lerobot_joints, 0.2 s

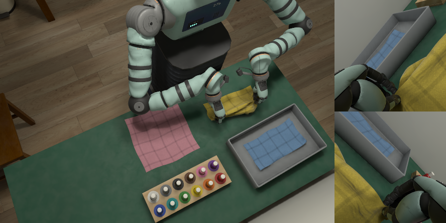R joints 46 34 -57 125 60 -127 124, 415 -75 51, -1 1 -100, 100 -7 -2, 0, tips 13 40 101, 19 48 105, 5 51 104. L joints 42 45 -55 129 53 -111 109, 421 120 50, 2 0 -100, -100 4 -2, 0, tips 16 -38 102, 19 -50 104, 4 -39 106. Torso joints 227. Base. Camera 684 -459 1152, -32 17 -93, 44 90 1
{"right_j1.pos": 45.6, "right_j2.pos": 33.8, "right_j3.pos": -56.9, "right_j4.pos": 124.7, "right_j5.pos": 59.9, "right_j6.pos": -127.1, "right_j7.pos": 123.6, "right_grip.pos": 0, "right_thumb_x.pos": 12.6, "right_thumb_y.pos": 39.6, "right_thumb_z.pos": 101.3, "right_index_x.pos": 18.6, "right_index_y.pos": 47.7, "right_index_z.pos": 104.9, "right_middle_x.pos": 4.6, "right_middle_y.pos": 50.6, "right_middle_z.pos": 104.1, "left_j1.pos": 42.5, "left_j2.pos": 45.1, "left_j3.pos": -54.9, "left_j4.pos": 129.1, "left_j5.pos": 53.4, "left_j6.pos": -110.7, "left_j7.pos": 108.5, "left_grip.pos": 0, "left_thumb_x.pos": 15.9, "left_thumb_y.pos": -37.7, "left_thumb_z.pos": 101.6, "left_index_x.pos": 18.9, "left_index_y.pos": -49.5, "left_index_z.pos": 104.1, "left_middle_x.pos": 3.6, "left_middle_y.pos": -39.4, "left_middle_z.pos": 105.8, "t1.pos": 227.1, "forward.pos": 0.0, "left.pos": 0.0, "turn_left.pos": 0.0}

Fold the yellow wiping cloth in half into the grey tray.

{"right_j1.pos": 47.0, "right_j2.pos": 33.2, "right_j3.pos": -55.1, "right_j4.pos": 125.5, "right_j5.pos": 63.7, "right_j6.pos": -130.1, "right_j7.pos": 123.9, "right_grip.pos": 0, "right_thumb_x.pos": 18.5, "right_thumb_y.pos": 68.3, "right_thumb_z.pos": 82.2, "right_index_x.pos": 15.5, "right_index_y.pos": 22.5, "right_index_z.pos": 90.8, "right_middle_x.pos": 3.6, "right_middle_y.pos": 38.6, "right_middle_z.pos": 99.1, "left_j1.pos": 43.5, "left_j2.pos": 46.1, "left_j3.pos": -52.9, "left_j4.pos": 130.6, "left_j5.pos": 57.3, "left_j6.pos": -113.3, "left_j7.pos": 109.6, "left_grip.pos": 0, "left_thumb_x.pos": 18.2, "left_thumb_y.pos": -66.8, "left_thumb_z.pos": 82.4, "left_index_x.pos": 16.1, "left_index_y.pos": -29.5, "left_index_z.pos": 94.0, "left_middle_x.pos": 4.8, "left_middle_y.pos": -24.1, "left_middle_z.pos": 95.8, "t1.pos": 226.7, "forward.pos": 0.0, "left.pos": 0.1, "turn_left.pos": 0.0}
